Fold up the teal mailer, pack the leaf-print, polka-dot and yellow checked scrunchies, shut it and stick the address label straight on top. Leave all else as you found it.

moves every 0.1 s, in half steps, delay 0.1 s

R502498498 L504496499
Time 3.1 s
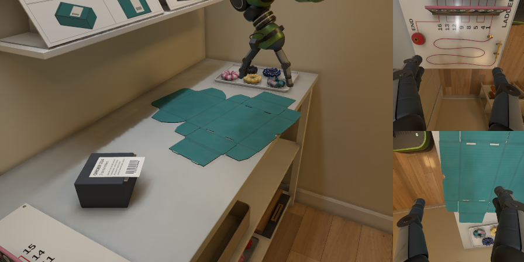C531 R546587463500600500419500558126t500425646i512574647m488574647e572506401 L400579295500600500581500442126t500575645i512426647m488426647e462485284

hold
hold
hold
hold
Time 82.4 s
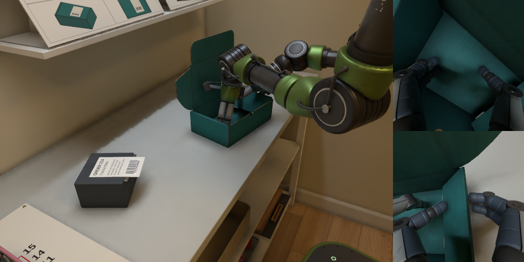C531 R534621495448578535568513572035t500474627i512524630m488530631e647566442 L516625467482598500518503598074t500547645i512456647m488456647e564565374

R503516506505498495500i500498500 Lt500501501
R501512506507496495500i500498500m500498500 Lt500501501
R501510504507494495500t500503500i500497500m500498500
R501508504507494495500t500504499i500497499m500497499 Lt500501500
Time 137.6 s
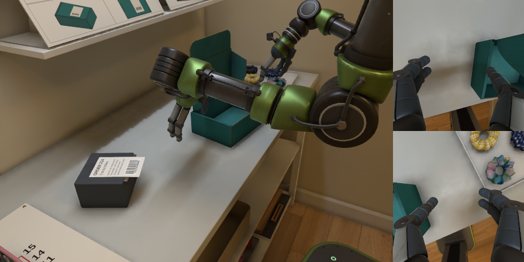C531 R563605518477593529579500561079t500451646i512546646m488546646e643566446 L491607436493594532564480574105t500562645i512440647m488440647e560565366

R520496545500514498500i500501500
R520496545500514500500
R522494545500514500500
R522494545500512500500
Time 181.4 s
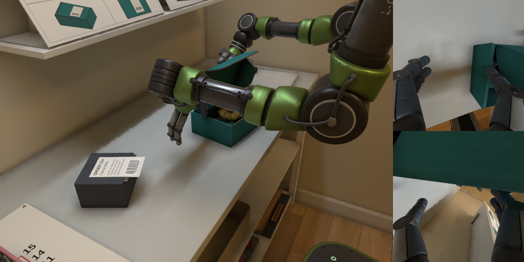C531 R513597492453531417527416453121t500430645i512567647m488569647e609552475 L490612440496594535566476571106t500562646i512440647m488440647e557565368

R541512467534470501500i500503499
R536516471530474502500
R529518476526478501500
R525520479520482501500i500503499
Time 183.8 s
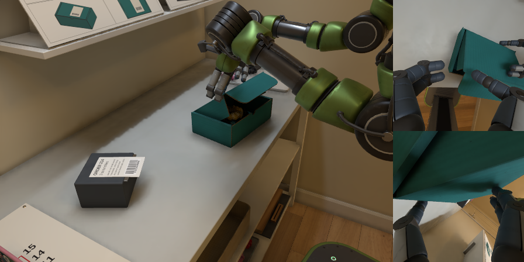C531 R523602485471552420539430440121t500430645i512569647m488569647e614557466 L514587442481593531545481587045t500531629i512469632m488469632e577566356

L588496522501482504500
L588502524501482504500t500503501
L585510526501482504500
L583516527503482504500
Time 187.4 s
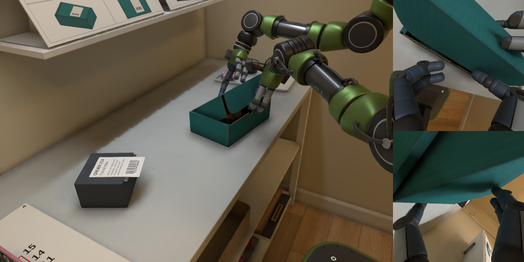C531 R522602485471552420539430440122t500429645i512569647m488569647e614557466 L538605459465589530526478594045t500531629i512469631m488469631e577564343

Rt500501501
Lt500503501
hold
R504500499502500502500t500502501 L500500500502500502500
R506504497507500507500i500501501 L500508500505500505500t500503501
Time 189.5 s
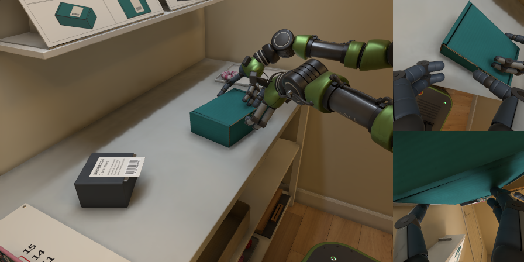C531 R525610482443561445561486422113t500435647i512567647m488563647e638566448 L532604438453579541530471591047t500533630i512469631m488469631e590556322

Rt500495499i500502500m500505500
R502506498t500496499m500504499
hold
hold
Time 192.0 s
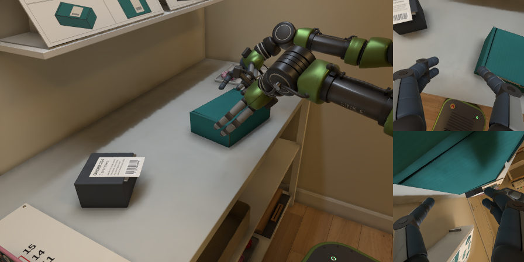C531 R524602484436556446547473416088t500447646i512553647m488551646e637566448 L515599421436574522540507591070t500544646i512457647m488457647e600556328

R499474510464538485500t500511493i500488494m500489492 L462502471466510528500t500488500i500512500m500512500
R501476510462538485500t500506495i500490491m500494493 L462504471466510526500t500488500i500512500m500512500
R501478508462538485500t500506493i500494493m500497495 L460504470466510526500t500496499i500503499m500503499
R503482508461536487500t500503499i500499500m500498499 L460504470466510526500t500486497i500511498m500511498
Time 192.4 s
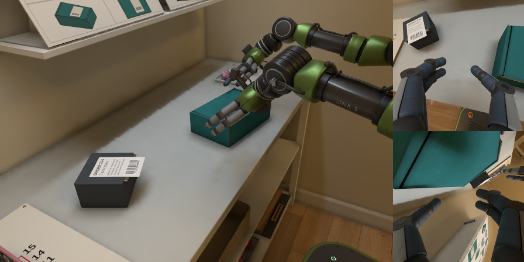C531 R524598486430550449528454416063t500459640i512538641m488538640e637565449 L508599417427567513542529586043t500530646i512471647m488470647e599557330

R503484508463536487500t500510497i500495501m500493498 L460506470466508526500t500498500i500501500m500502500
R503488506463536487500t500501499i500499499m500500499 L462506471466508528500t500487497i500510498m500510498
R505490505463536487500t500499498 L462508471466510528500t500502501i500500501m500501501
R506492503463536487500i500502498 L462508471464510527500t500493498i500506499m500506499
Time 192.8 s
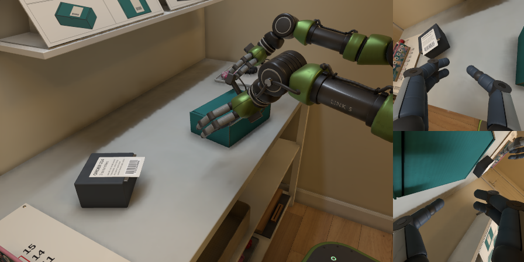C531 R524596488424545454509436423054t500465638i512536640m488535638e637565449 L502600413419558506541549577028t500522644i512477645m488477646e598558332

R506494503464538485500 L460508470464510525500t500505502i500498501m500498501
R506494503464538485500 L460508470464510525500
R506496503462538485500 L460508470464510525500i500497501
R508496503463538487500 L462510471464510525500
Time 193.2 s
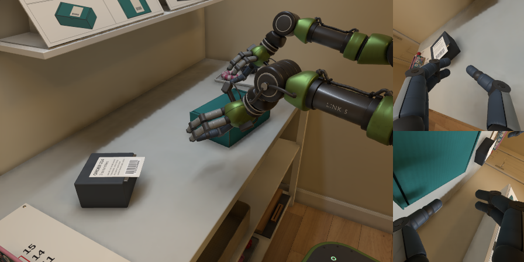C531 R524595488419543461490423437059t500461637i512538639m488537638e637565449 L495601408412547501536568564031t500524645i512477646m488477646e597559333

R508496503463538487500 L462510469464510525500
R508498501463536487500 L462512469464510525500
R508498501464536485500 L462512469464510525500
R508500501464536485500 L462514471464510525500
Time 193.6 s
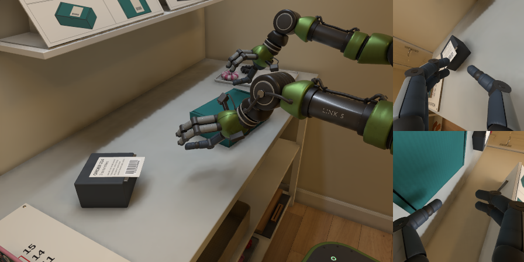C531 R525595489414542469473414457059t500461637i512538639m488538638e637566448 L489603404406534498529583548033t500525646i512476646m488476646e597559335

R508498501464538485500 L460514470466510526500
R508498501464538485500 L462516471467510524500
R508498501464538485500 L462518471467510524500
R508498501464538485500 L464520471465510524500
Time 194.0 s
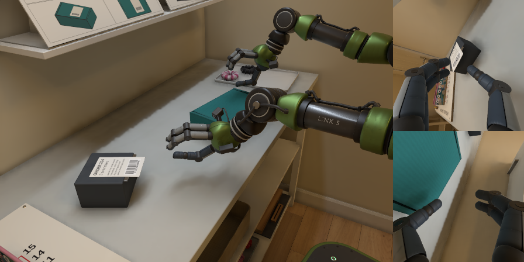C531 R526595490413543478460410481059t500461637i512538639m488538638e637565448 L482605399402521499520593530033t500525646i512476646m488476646e597560338

R506498501466538485500 L465522473467510524500
R506498501466538485500 L467522473469508522500
R506498499466538485500 L471522476473508519500
R508498499464538485500 L475520478476506517500
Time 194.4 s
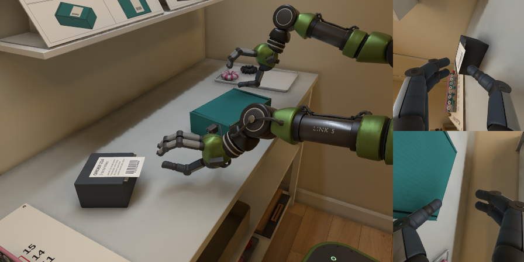C531 R526595490412547488452412507059t500461637i512538639m488538638e637565449 L476608395400509501509599513033t500525646i512476647m488476646e596561341

R508500499464538483500 L478516483480506513500
R508500499466534483500 L482514485482504512500
R506500499475526489500 L487510490489504509500
L495506493493502505500
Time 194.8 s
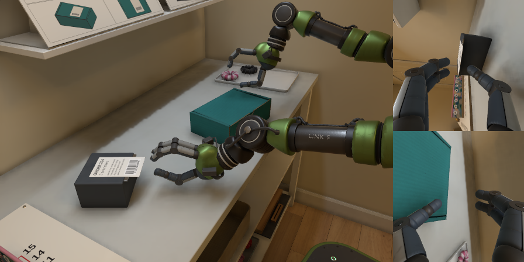C531 R528595491415553496449420532059t500461637i512538639m488538638e636565449 L473610393400501504502600502033t500525646i512476647m488476646e595562344

R504500499494506497500
hold
hold
R502498500
R500498500498502500500 L498498500t500495500i500504500m500503500
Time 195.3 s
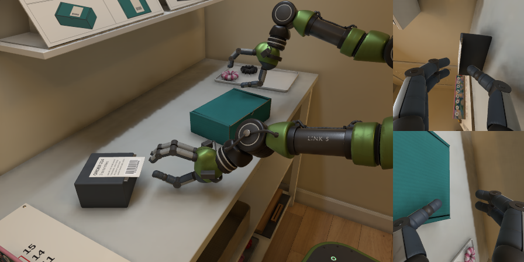C531 R528595491416554497449423538059t500461637i512538639m488538638e635565450 L472611392400500504500600500033t500525646i512476646m488476646e595562345

R502498500491512495500 L480500499i500505500m500504500
R504498501479522491500 L464502499
R506498501472530486500 L456502500t500496498i500503499m500503499
R506498501468536484500 L458502500t500497500i500503500m500502500
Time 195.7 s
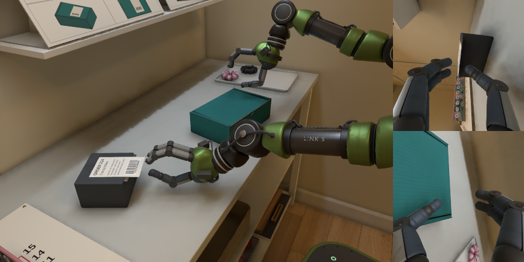C531 R528595491417556499450427545059t500461637i512538639m488538638e635565450 L469611392400500504500600500024t500521646i512480646m488479646e594563346

R508498501466536483500 L464500501t500495500i500505500m500504500
R508498499464538483500 L470498500t500497501i500504501m500503501
R508500501464536483500 L480498499t500496500i500504500m500504500
R508500501464536481500 Lt500495500i500505500m500504500
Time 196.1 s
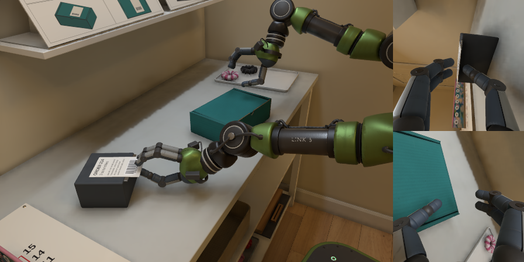C531 R529595491423564504455441567059t500461637i512538639m488538638e633565451 L463611393400500504500600500016t500516645i512484647m488482646e590564350

R508498501464536481500 Lt500495500i500505500m500505500
R508498501464536481500 Lt500495500i500505500
R508498501464536481500 Lt500495500i500505500m500504500
R508500501466536481500 Lt500495500i500505500m500505500
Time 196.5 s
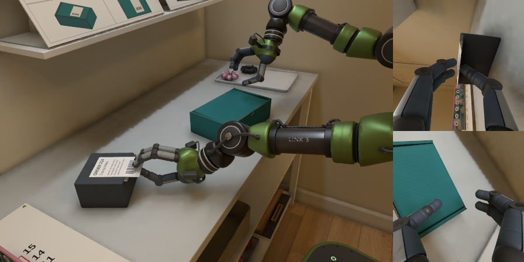C531 R530595491430572505464460584059t500461637i512538639m488538638e631564453 L462611393400500504500600500006t500511645i512489647m488487646e589564351

R508498501466536481500 Lt500495500i500505500m500505500
R506498501464536481500 Li500505500m500505500
R506498501464536481500 Li500501500m500505500
R506500503464536479500 Lt500497498i500504498m500502499
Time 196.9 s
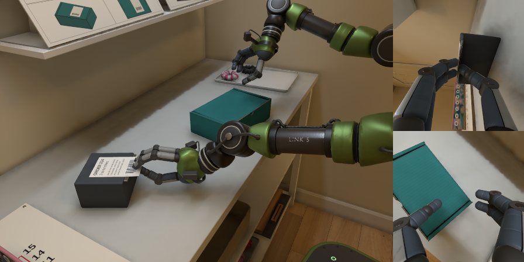C531 R531595492439579504479479595059t500461637i512538639m488538638e629564455 L462611393400500504500600500000t500507646i512492648m488491647e589564351

R508500503464536479500 Lt500491495i500508496m500506497
R508498503464536481500 Lt500485492i500512494m500509495
R508500503462536481500 Lt500483492i500513494m500511495
R508500501462534481500 Lt500484492
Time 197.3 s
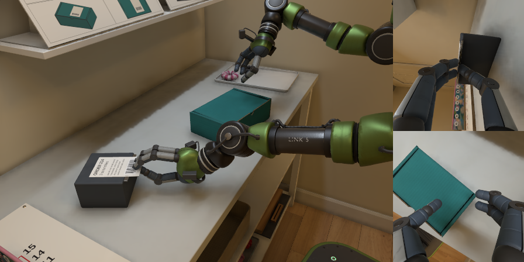C531 R532596492448585499496499600059t500461637i512538639m488538638e627563457 L462611393400500504500600500000t500506645i512493647m488493646e589564351

R508500503462534481500 Li500513494
R508500503464534481500
R508498503464536481500
R508500503464534481500 Lt500486493
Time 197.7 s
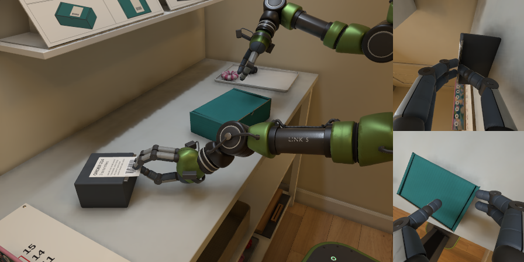C531 R533596493456589490516518597059t500461637i512538639m488538638e626562459 L462611393400500504500600500000t500505645i512493647m488493646e589564351

R508500503464534481500 Lm500511495
R508500503462534481500
R508500503462536481500
R508500503462536481500
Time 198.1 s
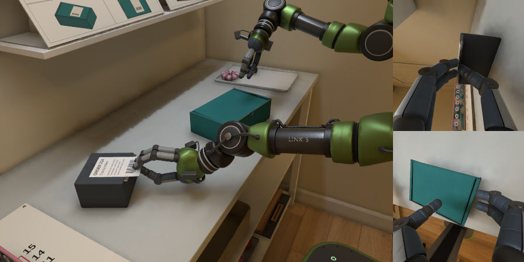C531 R534596493463591480535534587059t500461637i512538639m488538638e625562461 L462611393400500504500600500000t500505645i512493647m488493646e589564351

R508500503462534481500
R508500503464532483500
R508500503473524488500
hold
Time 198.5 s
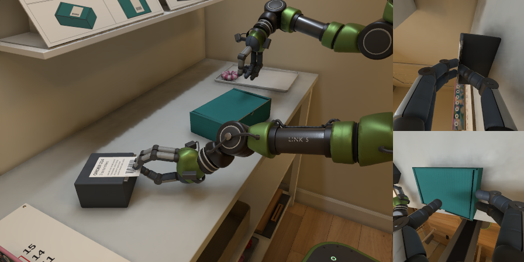C531 R535596493467589469553545571059t500461637i512538639m488538638e625561463 L462611393400500504500600500000t500505645i512493647m488493646e589564351

R504500499494506497500
R502500498
hold
hold
L510494499
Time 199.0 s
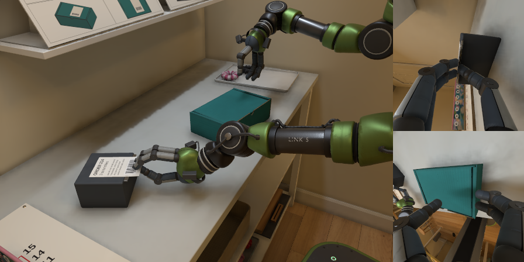C531 R536597493467588466557547567059t500461637i512538639m488538638e625561463 L462611393400500504500600500000t500505645i512493647m488493646e589564351

L518490498
L527488497
L533484498
L531476498
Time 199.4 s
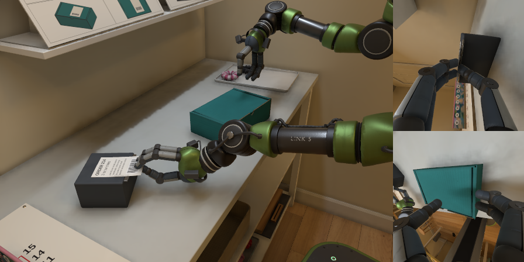C531 R536597493467588466557547567059t500461637i512538639m488538638e625561463 L464611393400500504500600500000t500505645i512493647m488493646e590564350

L531466498
L527454497
L520440499
L518432498
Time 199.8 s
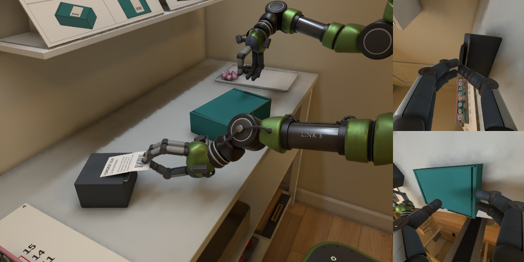C531 R536597493467588466557547567059t500461637i512538639m488538638e625561463 L468606393400500504500600500000t500505645i512493647m488493646e594562346

L520430503
L543440526498508498500
L568452553498518498500
L589464576497526496500
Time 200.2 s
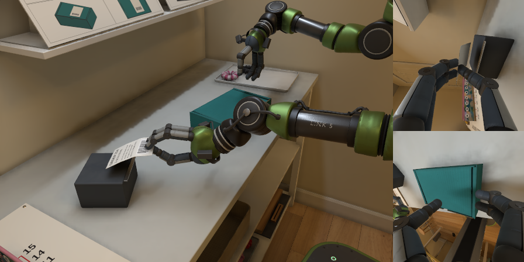C531 R536597493467588466557547567059t500461637i512538639m488538638e625561463 L472597393400501505500600500000t500505645i512493647m488493646e597561343

L599470588497528496500
L603472590497530494500
L603472592497530494500
L603474592499530494500
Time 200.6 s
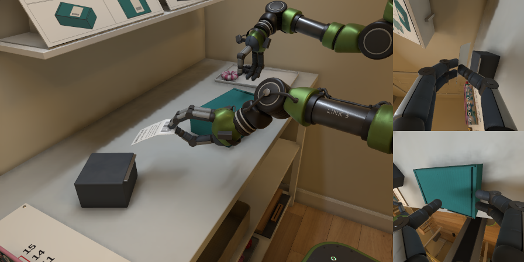C531 R536597493467588466557547567059t500461637i512538639m488538638e625561463 L485591406402503518503600498000t500505645i512493647m488493646e597559332

L602474594499530494500
L602476596499532494500
L600480598497532494500
L597484602499532496500
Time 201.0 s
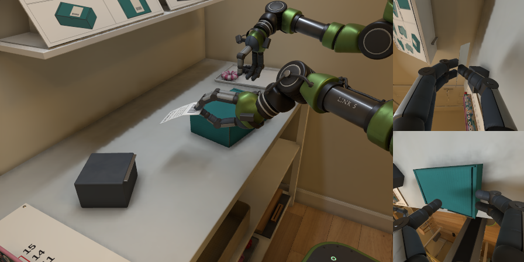C531 R536597493467588466557547567059t500461637i512538639m488538638e625561463 L501588420406507533506600496000t500505645i512493647m488493646e588558324

L595490606499532496500
L588500611501530496500
L584512614501530496500
L575524615500530498500
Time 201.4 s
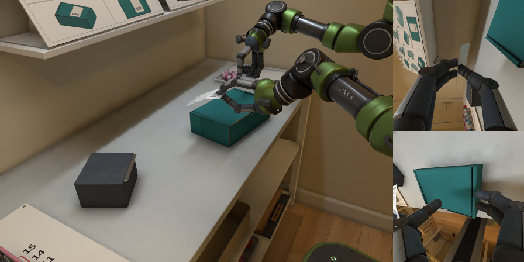C531 R536597493467588466557547567059t500461637i512538639m488538638e625561463 L516586437413510548508599494000t500505645i512493647m488493646e578560326

L569536616500530498500
L560544609500528498500
L552544598502524498500
L535534567
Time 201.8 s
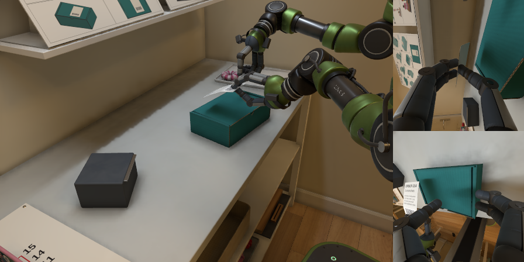C531 R536597493467588466557547567059t500461637i512538639m488538638e625561463 L526591455421511560508599493000t500505645i512493647m488493646e573563336

L521520539
L508508515500504500500
L504502503
hold
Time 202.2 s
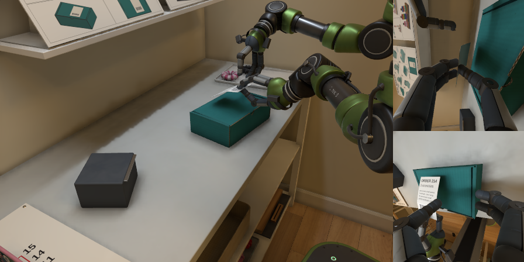C531 R536597493467588466557547567059t500461637i512538639m488538638e625561463 L531595463425510565508599493000t500505645i512493647m488493646e572564342

hold
hold
R500500498 L502510498497500496500
R501500496 L502520498493500491500
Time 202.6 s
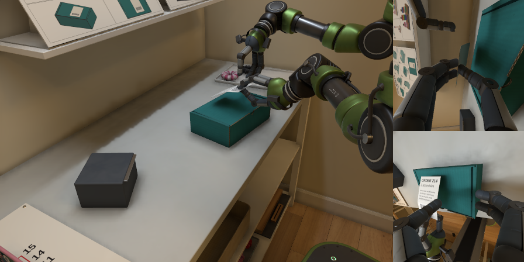C531 R536597493467588466557547567059t500461637i512538639m488538638e625561463 L531595463425511566508599493000t500505645i512493647m488493646e572564342

R499502496 L504528499488500486500
R499502494 L504530497484500482500
R499502494 L503528496479500477500
R499502494 L503526496475500473500
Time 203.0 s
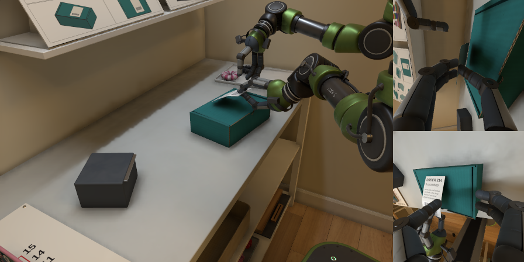C531 R536597493467588466557547567059t500461637i512538639m488538638e625561463 L531599463426518565513598488000t500505645i512493647m488493646e572565343

R499502494 L502520498472500468500
R499502496 L502516500470500466500
R499502496 L502512500471500464500
R495502491 L500510500470500466500
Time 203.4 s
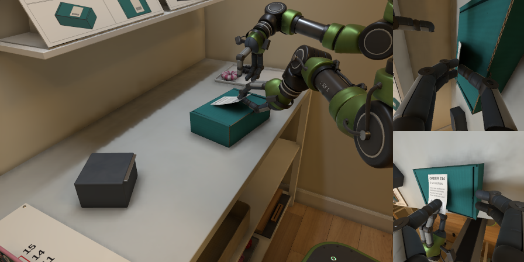C531 R535597492467588466557547567059t500461637i512538639m488538638e625561463 L532603463430538561528593475000t500505645i512493647m488493646e573565347

R481502475 L500506500479500475500
R465502457
R451502441 L502502498495500493500
R446502434
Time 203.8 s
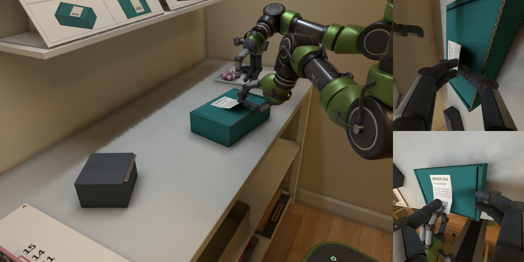C531 R533598490467588466557547567059t500461637i512538639m488538638e625562462 L532605463437555555541584464000t500505645i512493647m488493646e573566353

R443502430
R443502432
R443504432 Lt500487493m500512494
R444504434
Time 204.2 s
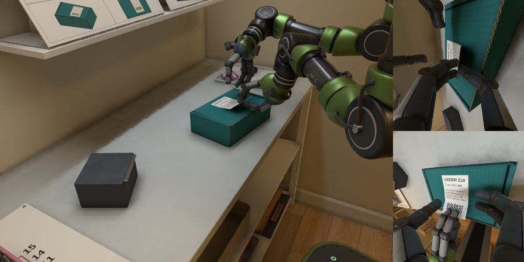C531 R524599480468588466557547567059t500461637i512538639m488538638e622561459 L532605463438556555542583463000t500505645i512493647m488493646e573566354

R453512441
R464520455
R478528471
R488534484
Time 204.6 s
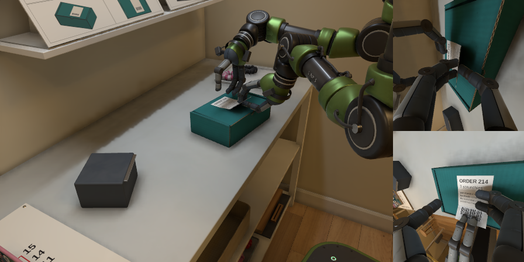C531 R516600471468588466557547567059t500461637i512538639m488538638e619561458 L532605463438556555542583463000t500505645i512493647m488493646e573566354

R495534489
R499534494
R501524496
hold
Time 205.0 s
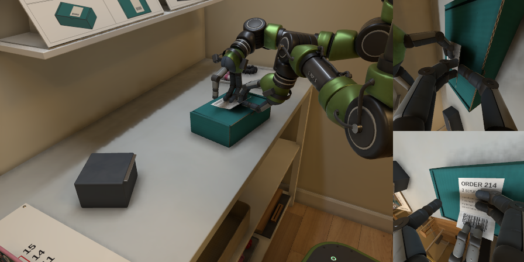C531 R515605469467588466557547567059t500461637i512538639m488537637e618561457 L532605463438556555542583463000t500505645i512493647m488493646e573566354

Rm500502502
R501510496
Ri500502501m500504503
Ri500503501
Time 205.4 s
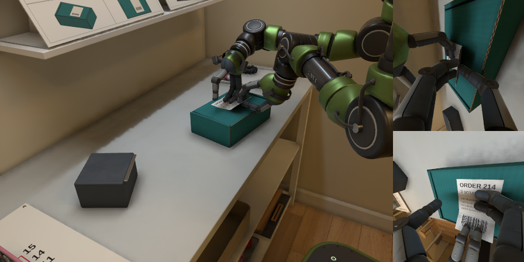C531 R515606469468589467557546567057t500461637i512536638m488535637e618561458 L532606463438556555542583463000t500506645i512493647m488493646e573566354

Rm500506503
Ri500504501m500507503
Rm500508503 L502496498t500490496i500510496m500509496
Ri500505501m500509503 L503492496t500497499i500503499m500503499
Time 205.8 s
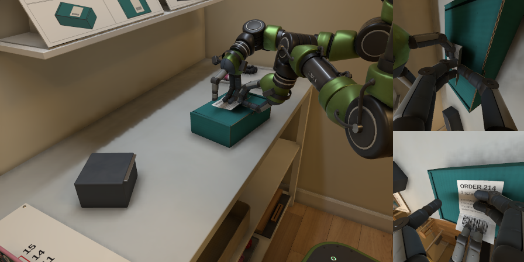C531 R514606469468589467557546568056t500461637i512536638m488534637e618560457 L532605463438556555542583463000t500506645i512493647m488493646e573566354

Rm500509503 L503486496t500501500i500499500m500499500
Ri500505501m500510503 L503486496t500502500i500498500m500498500
Ri500505501m500511503 Lt500503499i500496500m500496500
Ri500505501 Lt500502499i500495500m500495500
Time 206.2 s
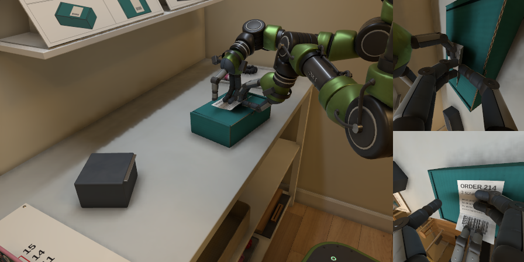C531 R514606469468589467558546567057t500461637i512537638m488534638e618560458 L532604463438556555542583463000t500509646i512493647m488493646e573566354

Ri500505501m500512502 Lt500508499i500490500m500490501
Ri500505501m500512502 L505498495t500508499m500492501
Rm500513502 L507498493t500508498i500494500
Ri500505501m500513502 L509498491
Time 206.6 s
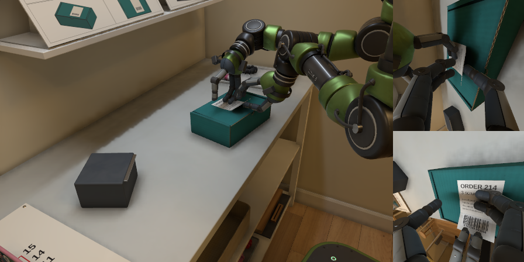C531 R514606469468589467558546567058t500461637i512537638m488535638e618560457 L532604463438556555542583463017t500518646i512485647m488485647e573566354

Rm500514502 L512498489
Ri500505501
Rm500514502 Lt500497499
Rm500514502 Lt500496499
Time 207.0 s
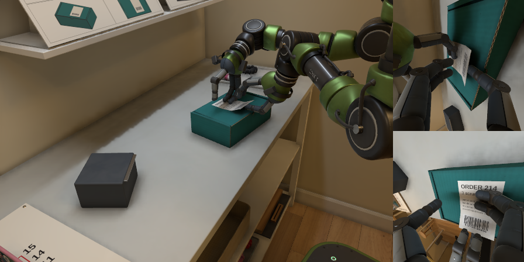C531 R514606469468589467558546567059t500461637i512538638m488536638e618561457 L532604462437555555542583464025t500524645i512482647m488482647e573566353

Rm500514502 Lt500495499
Lt500495499
Rm500515502
Lt500496499
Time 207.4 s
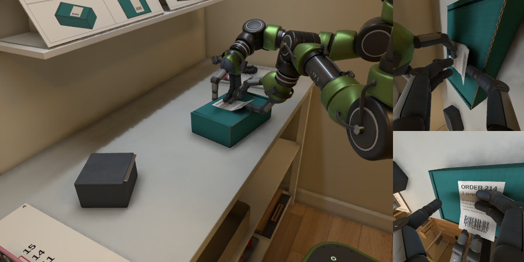C531 R514606469468589467558546567059t500461637i512538638m488536638e618561457 L533604462437555555542583464022t500521645i512482647m488482647e573566353

hold
L505500495t500497499
L507500493
Rm500516501 L509500491
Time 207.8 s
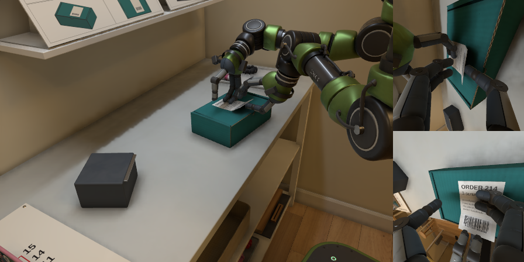C531 R514606469468589467558546567059t500461637i512538638m488537638e618561457 L533604462438556555542583464020t500519645i512482647m488482647e573566353

L511500491
L512498489t500497500
Ri500504502m500516502 L512498489
Rm500516502
